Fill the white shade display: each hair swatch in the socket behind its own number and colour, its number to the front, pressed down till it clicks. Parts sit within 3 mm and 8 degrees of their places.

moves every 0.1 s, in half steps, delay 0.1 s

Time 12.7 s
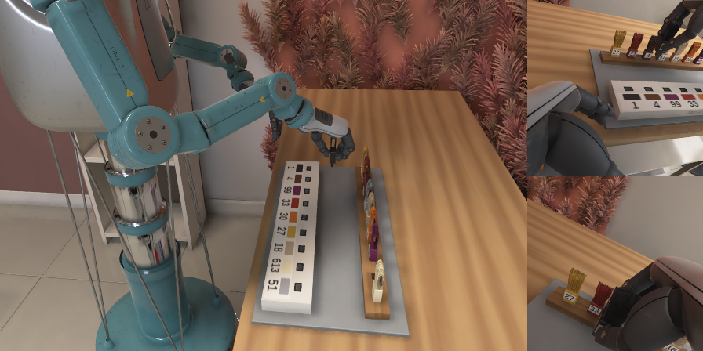C532 R535623475513594532598492482009t515535624i521558625m504559625e451581416 L490629514476560424404473509096t515512623i521394624m504394625e415582587

R464520569
R453536544
R455544524
R471542510
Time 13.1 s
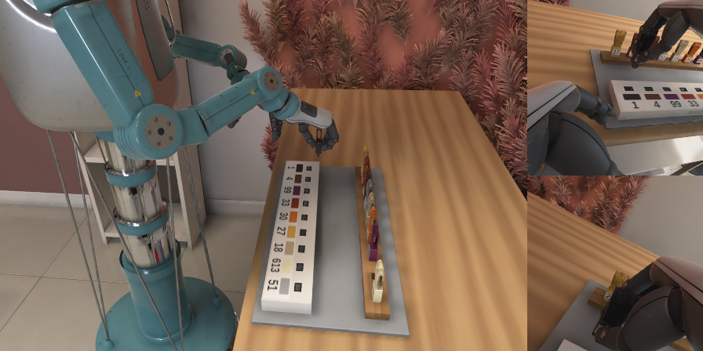C532 R527628488513594531598492482009t516535624i521558625m504559625e446585423 L490629514476560424404473509096t515512623i521394624m504394625e415582587

R488530503
R498516500
R500504500
hold
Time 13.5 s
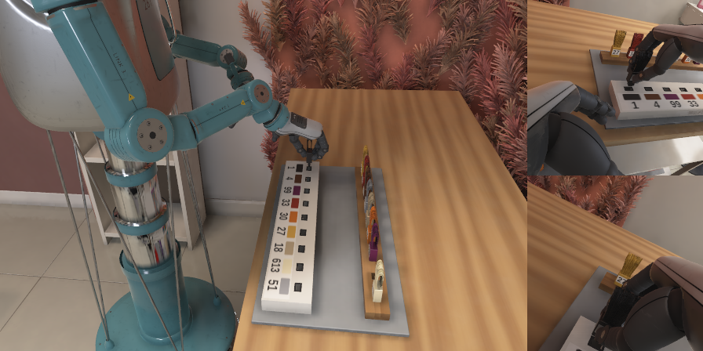C532 R524634489513594532598492482009t516535624i521558625m504559625e444585424 L490629514476560424404473509096t515512623i521394624m504394625e415582587

hold
R500504500498498500500
R500510502
R500514502
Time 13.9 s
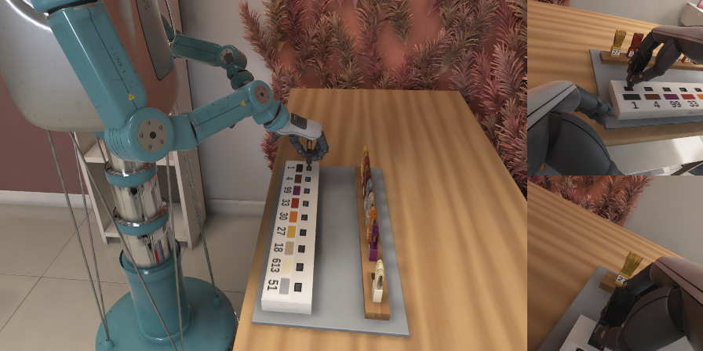C532 R524635489513594531598492483009t516535624i521558625m504559625e444585424 L490629514476560424404473509096t515512623i521394624m504394625e415582587

R500516500
R500520498498500500500
R500522500
R498524500
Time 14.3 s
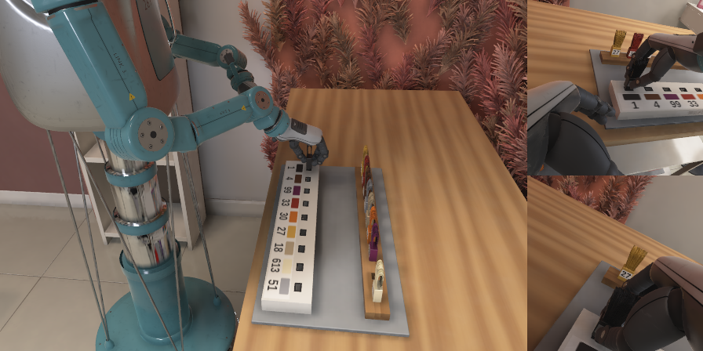C532 R524639489513595530598492483009t516535624i521558625m504559625e444586426 L490629514476560424404473509096t515512623i521394624m504394625e415582587

R498522500
R498522498
R498518498t502522491
R498506500e505500495
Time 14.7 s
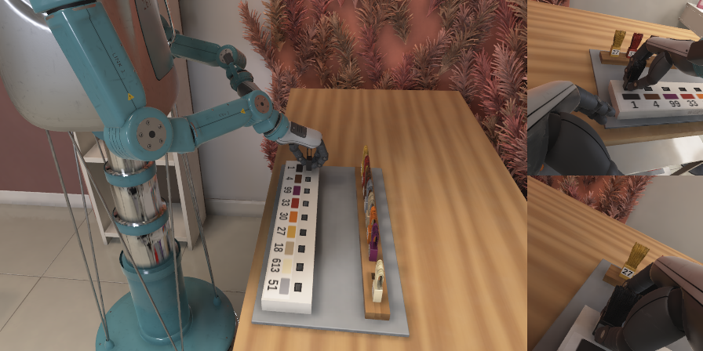C532 R524639489514594531598491483008t516535624i521558625m504559624e444586426 L490629514476560424404474509096t515512623i521394624m504394625e415582587

R498494500
R500492500
hold
hold
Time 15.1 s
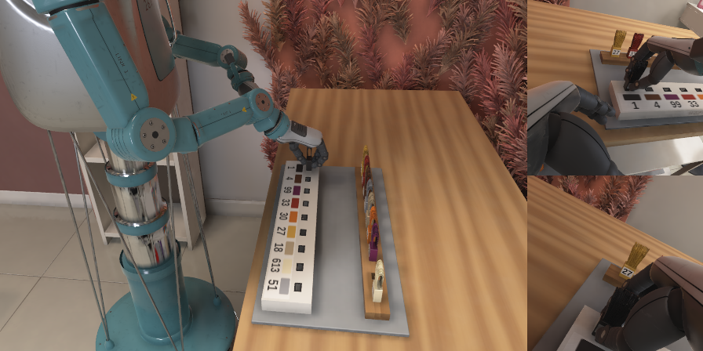C532 R524639489513595530598492483009t515535624i521558625m504559625e444586425 L490629514476560424404473509096t515512623i521394624m504394625e415582587

hold
R500494500
Rt502516494i499488495m500495497
R500496500t501506498i500496498m500498499
R500498500t500499500i500501500m500501500
R500498500t500499500i500501500
R500494500t500499500i500502500m500502500
R500482496t500499500i500502500m500503500
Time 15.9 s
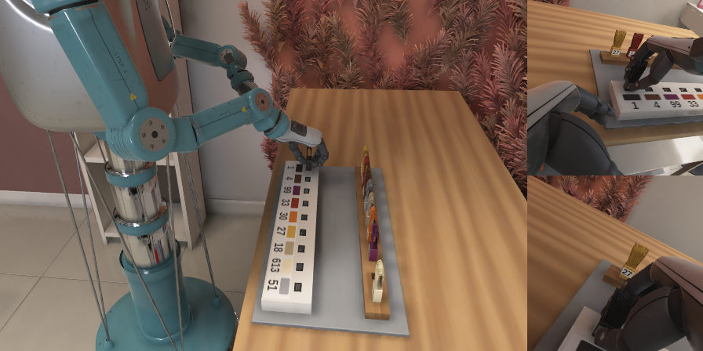C532 R524638489513594530598492483013t515532624i521560625m504560625e444586425 L490629514476560424404473509096t515512623i521394624m504394625e415582587

R499464492t500495500i500506500m500506500
R499440488t500492500i500508500m500507500
R498422486
R504426487t500497500e515490478
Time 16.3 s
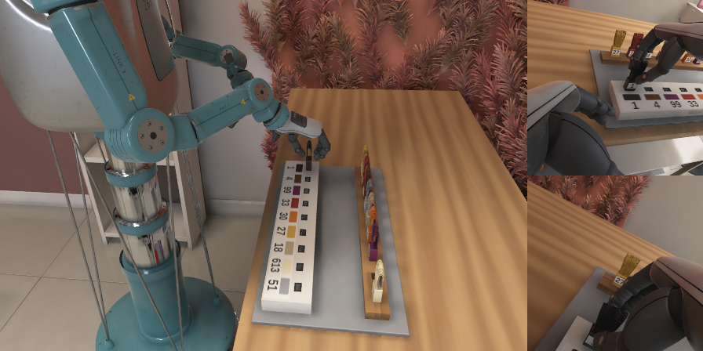C532 R524628487513594530598492483025t515526624i521566625m504567625e445585421 L490629514476560424404473509096t515512623i521394624m504394625e415582587

R517440490502500500500
R541460489
R563478488
R581492484
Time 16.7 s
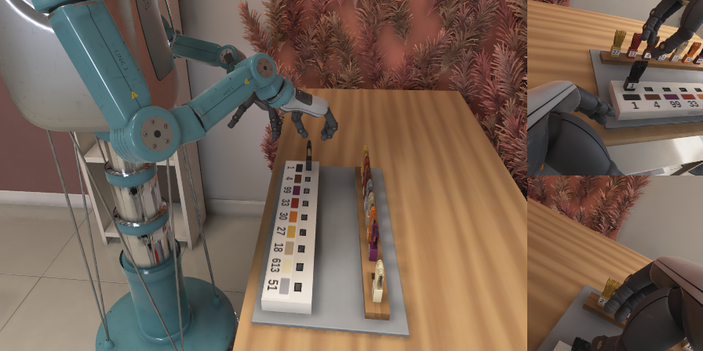C532 R530617485514594531598491483029t515525624i521568625m504569625e452582420 L490629514476560424404473509096t515512623i521394624m504394625e415582587

R590504479502500498500
R588516477
R578524478
R558524483e535480510
